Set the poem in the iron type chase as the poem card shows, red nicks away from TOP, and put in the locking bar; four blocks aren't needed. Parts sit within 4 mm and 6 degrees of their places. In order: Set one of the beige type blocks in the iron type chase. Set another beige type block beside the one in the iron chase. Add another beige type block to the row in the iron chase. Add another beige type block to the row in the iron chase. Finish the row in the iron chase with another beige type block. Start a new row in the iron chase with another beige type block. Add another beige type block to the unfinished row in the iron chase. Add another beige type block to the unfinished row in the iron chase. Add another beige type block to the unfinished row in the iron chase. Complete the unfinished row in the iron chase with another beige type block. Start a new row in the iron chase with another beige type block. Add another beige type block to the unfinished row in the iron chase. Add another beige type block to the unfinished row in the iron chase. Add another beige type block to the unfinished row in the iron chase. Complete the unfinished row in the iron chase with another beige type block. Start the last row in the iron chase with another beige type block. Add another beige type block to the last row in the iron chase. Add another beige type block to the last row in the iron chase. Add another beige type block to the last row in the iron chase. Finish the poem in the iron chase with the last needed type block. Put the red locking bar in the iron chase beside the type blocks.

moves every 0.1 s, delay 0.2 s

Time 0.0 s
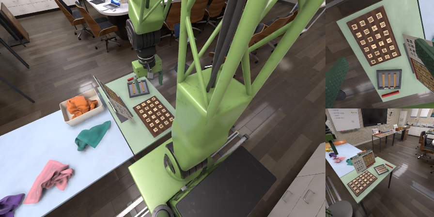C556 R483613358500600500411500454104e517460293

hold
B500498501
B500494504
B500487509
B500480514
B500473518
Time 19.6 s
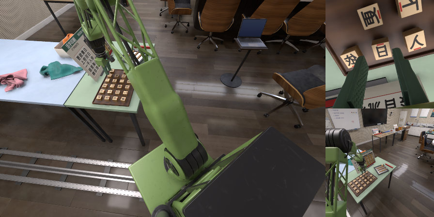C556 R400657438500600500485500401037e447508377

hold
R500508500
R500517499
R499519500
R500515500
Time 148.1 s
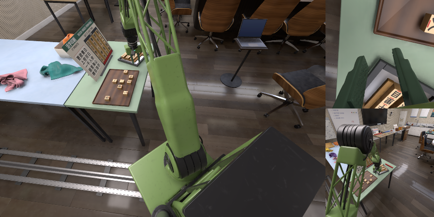C556 R447652454500600500412500453037e477500385

R490501441499473500500
R489502441499474500500
R489502440499474500500
R489502440499474500500
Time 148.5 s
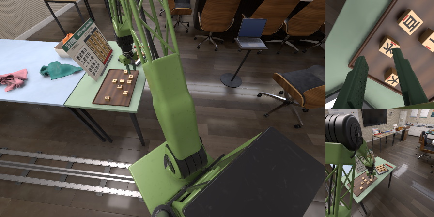C556 R443653428500600501436500423037e473493373

R489503441499474500500
R489504446499474500500
R491505454499475500500
R494507467500480500500
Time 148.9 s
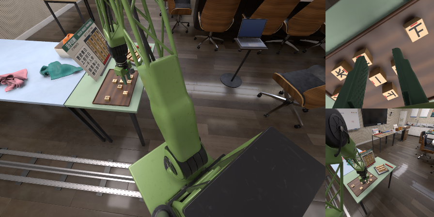C556 R437655401500600500475500403037e468488361

R496508479500485500500
R498506490499492500500
hold
hold
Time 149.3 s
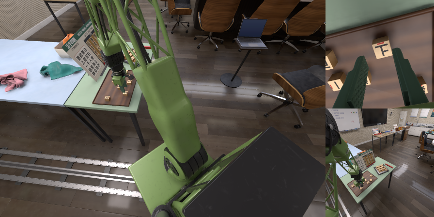C556 R436657394500600500493500400037e464487358

R500500500500500500500
hold
R500501500
R499509499
R499517499
R499518499
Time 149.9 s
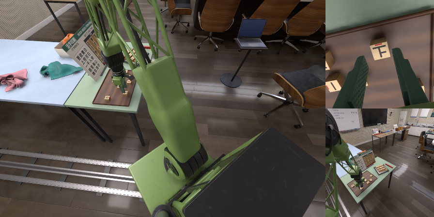C556 R436658393500600500493500400037e463488359

R500514500
R500510500
R500508500
hold
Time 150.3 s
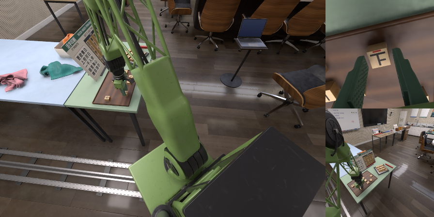C556 R436664393500600500493500400037e459492363

R500501500
hold
hold
R500500500500500500483
hold
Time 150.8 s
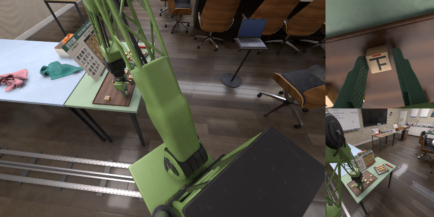C556 R436666393500600500493500400037e459493364

hold
hold
R500498500
R500488500
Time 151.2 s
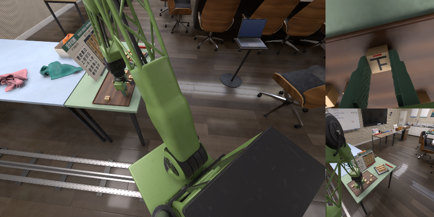C556 R436666393500600500493500400027e459493364

R500478501500500500504
R501474507500505500500
R503477517500511500500
R506484530500520500500
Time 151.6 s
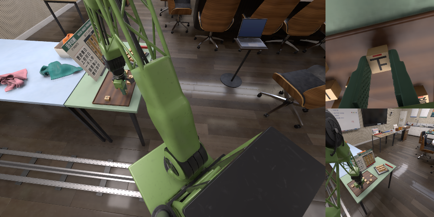C556 R436660394500600500493500400027e463488359

R507491543500526500500
R508496554500529499500
R510497560500530499500
R511498563501530500500
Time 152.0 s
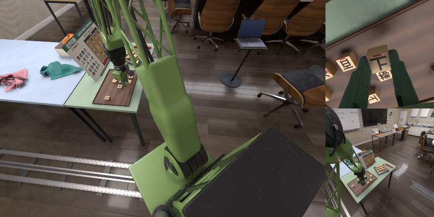C556 R438654408500600500462499407027e469489364

R511499564501530500500
R511499563501529500500
R511500563501529500500
R510500563501530500500
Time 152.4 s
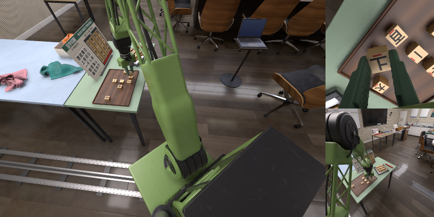C556 R444653438500600500423500437027e474496378

R510501563500530500500
R510501563500529500500
R511502563501529500500
R511503563501529500500
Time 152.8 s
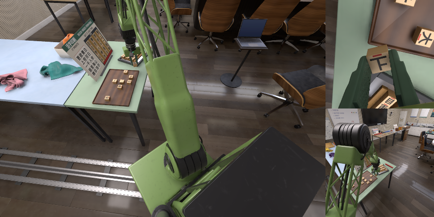C556 R448653462500600499404500471027e478505392

R510504563501530500500
R509504557501530500500
R508505549501528500500
R506507536501522500500
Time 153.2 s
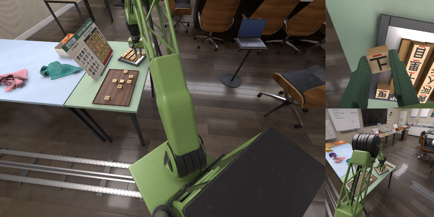C556 R452654488500600499401500515027e481518406

R503509523501515500500
R501506511501508500500
hold
hold
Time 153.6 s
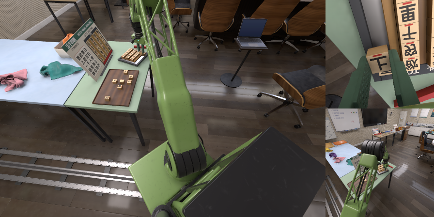C556 R455657502500600500410500543027e482525413

hold
R500505500
R500509500
R500513500
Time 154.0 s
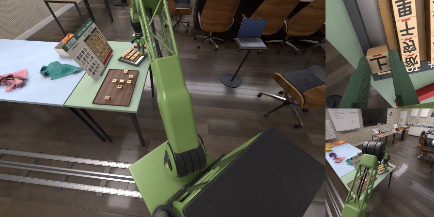C556 R455658502500600500410500543027e482525413

R500513500
R500511500
R500509500
R500506500
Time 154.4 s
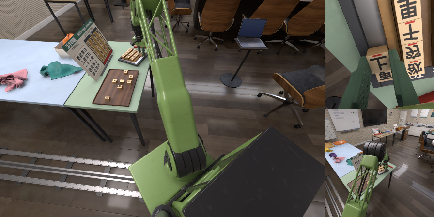C556 R455663502500600500410500543027e481528415

R500505501
R501503501
R501502502
hold
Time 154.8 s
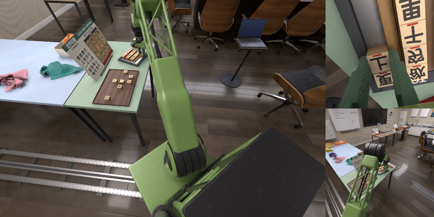C556 R455665502500600500410500543027e481529416

hold
hold
R500500500500500500510
hold
hold
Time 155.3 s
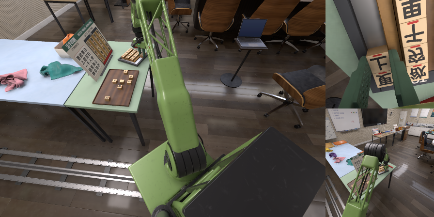C556 R455665503500600500410500543027e481530416

hold
R500494500
R500484500
R499476497500499500500
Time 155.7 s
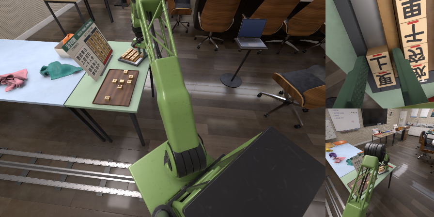C556 R455664503500600500410500543037e481529416

R497474491500497500500
R493479482500496500500
R490488471500495500500
R487494463500495500500
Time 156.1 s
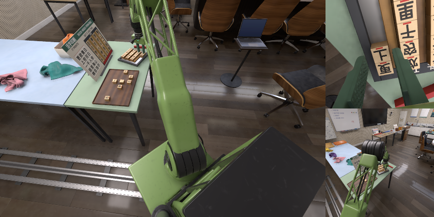C556 R453654499500600500408500540037e481522410

R484496457499495500500
R483497455499495500500
R483499454500495500500
R483498453500495500500
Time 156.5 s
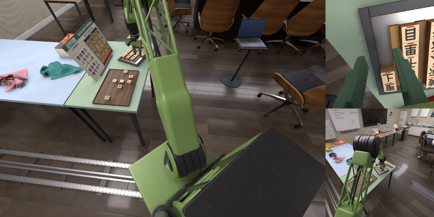C556 R447653482500600500406500533037e478513400

R483499453499495500500
R483500454499495500500
R483500454500495500500
R484501453500495500500
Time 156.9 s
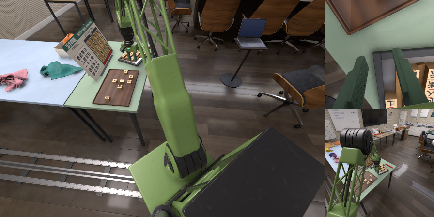C556 R440652462500600500403500526037e473505389

R483502453499495500500
R483502454499495500500
R483503454499495500500
R484504456500495500500
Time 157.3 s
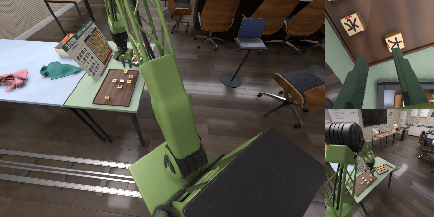C556 R431653439500600500402500518037e467499379

R486505459500495500500
R488506467499495500500
R492507478499495500500
R495508488
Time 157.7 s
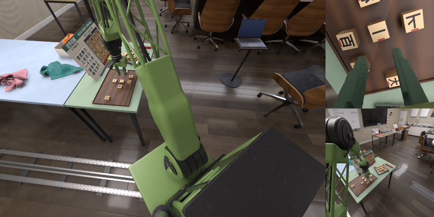C556 R426656424500600500401500510037e462496371

R498504495500498500500
hold
hold
hold
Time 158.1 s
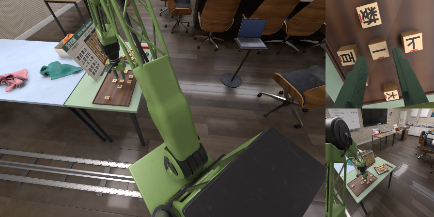C556 R425657422500600500400500508037e460496371

R500509499
R500517499
R500520500
R500515500
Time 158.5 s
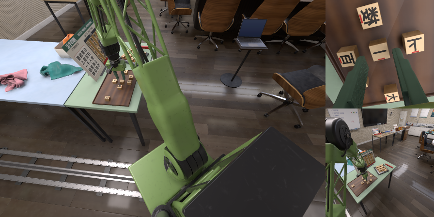C556 R425661421500600500400500508037e459498372

R500510500
R500507500
hold
hold
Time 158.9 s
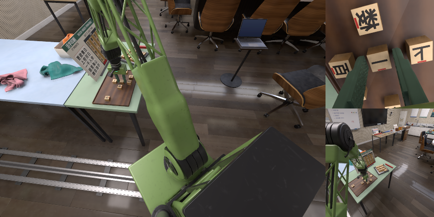C556 R425666421500600500400500508037e457501375

hold
hold
R500500500500500500483
hold
hold
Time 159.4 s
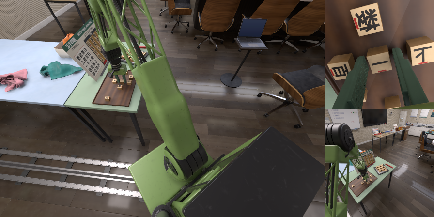C556 R425666421500600500400500508033e457501376

hold
R500498500
R500489500
R500479501500499500504
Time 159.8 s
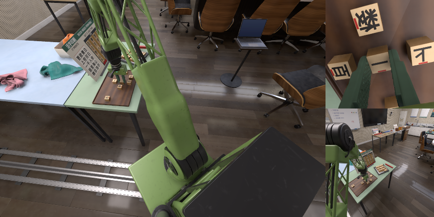C556 R425666421500600500400500508027e457501375

R502474506500494500500
R505476514499487500500
R509484525499477500500
R511491533500468500500
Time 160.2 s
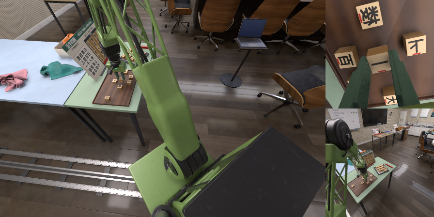C556 R426656424500600500400500498027e462496372

R512497536500464500500
R512497534501463500500
R512498534501463500500
R512498533500463500500
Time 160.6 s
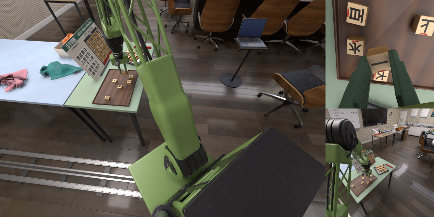C556 R430654437500600499410500456027e466498378

R512499533500463500500
R511499533501463500500
R511499533501463500500
R511500533500463500500
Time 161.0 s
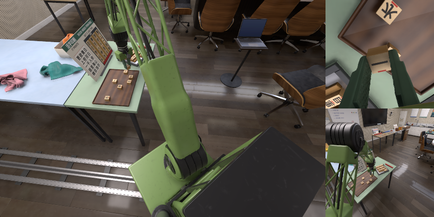C556 R436653451500600500446500416027e470502385

R512500533500463500500
R512501534500463500500
R512502534501463500500
R512501534501462500500
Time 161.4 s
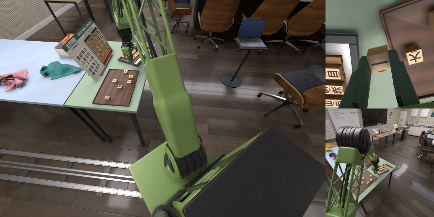C556 R440653465500600499498499400027e474507393

R512502535501461500500
R512503535500461500500
R512503535500462500500
R513504537501463500500
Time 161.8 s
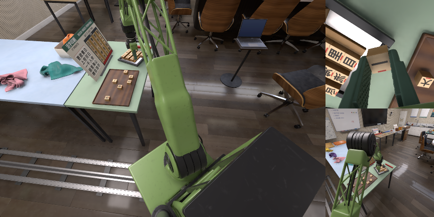C556 R446653480500600500552500415027e477514401

R511506532501469500500
R508509522500478500500
R504507513500487500500
R502504505
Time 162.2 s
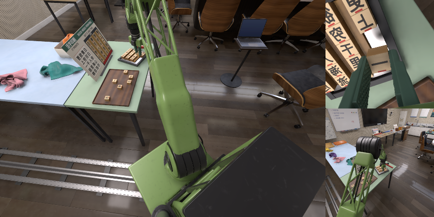C556 R451655493500600500586500450027e480521408

R500500501501499500500
hold
hold
R500502500
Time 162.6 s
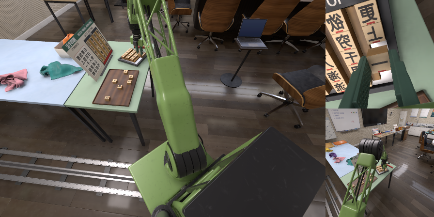C556 R452657496500600500590500457027e480522409

R500505500
R500509501
R500512501
R500512501
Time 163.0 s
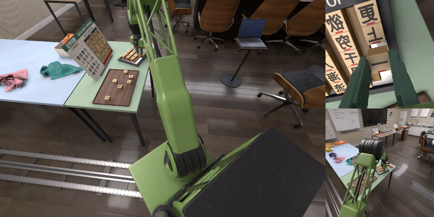C556 R452659496500600500590500456027e479523410

R500510500
R500508500
R501506501
R501504501
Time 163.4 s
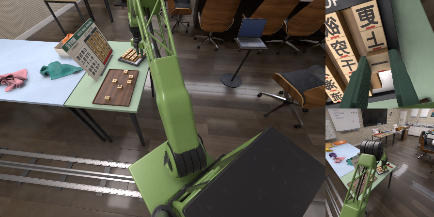C556 R452663496500600500590500456027e479525412

R501502501
R500501501
hold
hold
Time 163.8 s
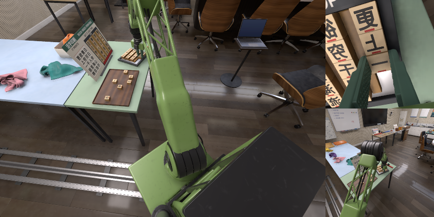C556 R452664496500600500590500456027e479526413

R500500501500499500510
hold
hold
hold
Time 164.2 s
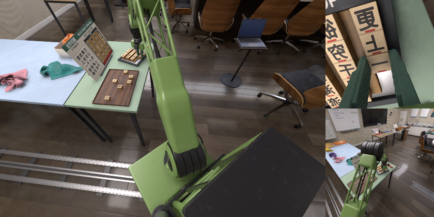C556 R452665497500600500590500457037e479526413

hold
R500493500
R500482500
R499475496500503500500
R496476489500506500500
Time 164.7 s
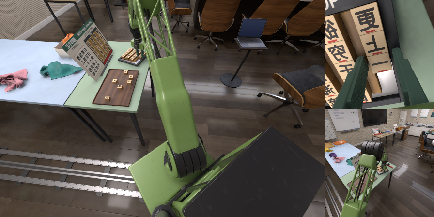C556 R452661497500600500590500457037e479524412

R492482478500509500500
R487489467500512500500
R484495458500513500500
R482497451500513500500
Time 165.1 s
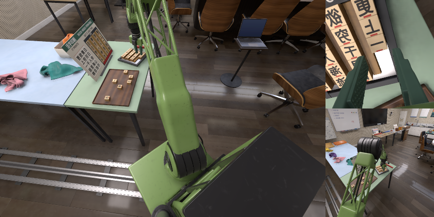C556 R449654490500600500586500448037e478516404

R480497448500514500500
R480498447499514500500
R480498447499513500500
R480498448499513500500
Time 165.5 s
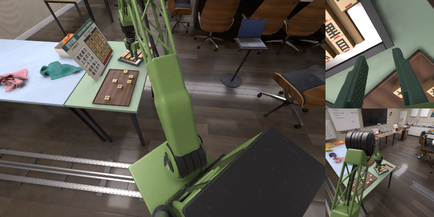C556 R440652467500600501571500430037e473507392

R480499448499514500500
R480500448500514500500
R480500447500513500500
R480500447499513500500
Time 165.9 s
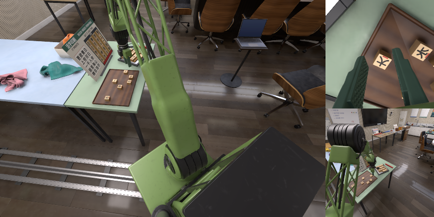C556 R433652447500600501558500418037e467499380

R481501448499514500500
R480502448499514500500
R480502447499513500500
R480503447500513500500
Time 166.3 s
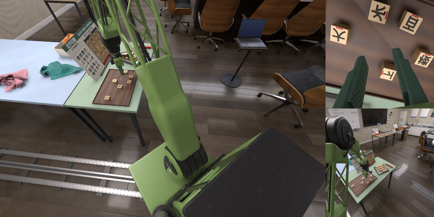C556 R423652422500600501538500407037e461494368

R480503447500514500500
R480503448499514500500
R481504451499513501500
R483504455499513501500
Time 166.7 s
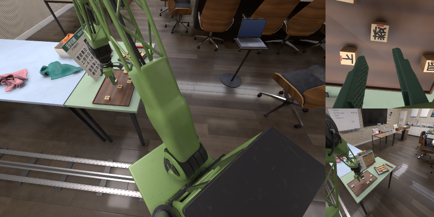C556 R415653402501600501521501402037e454491356

R487506464500512500500
R491508475500510500500
R495507487499507500500
R498503495499503500500
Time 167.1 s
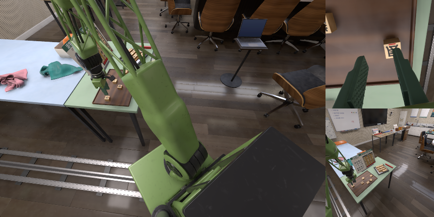C556 R409656385500600501503501400037e448490348

hold
hold
R501502500
R501509500
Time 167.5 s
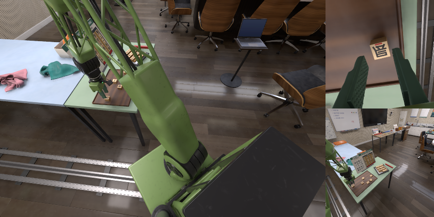C556 R408657383500600500498500400037e447491348

R500516499
R500518499
R500514499
R500510501
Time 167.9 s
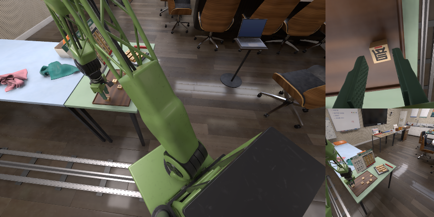C556 R408662382500600500498500400037e444494351

R500507500
R500504500
hold
hold
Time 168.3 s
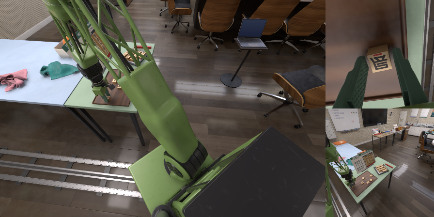C556 R408666382500600500498500400037e441496353

hold
R500499500500499500483
hold
hold
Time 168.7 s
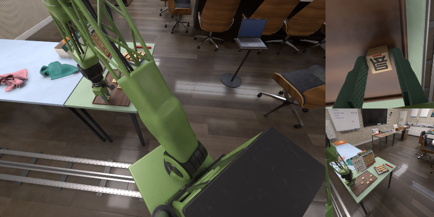C556 R408666382500600500499500400034e442496353

hold
hold
hold
R500499500
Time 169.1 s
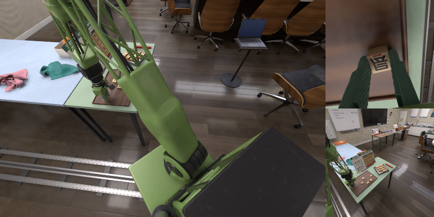C556 R408666382500600500499500400027e442496353

R500489500500500500504
R500479501500501500500
R503474507500506500500
R506477516500512500500
R511484530500520500500
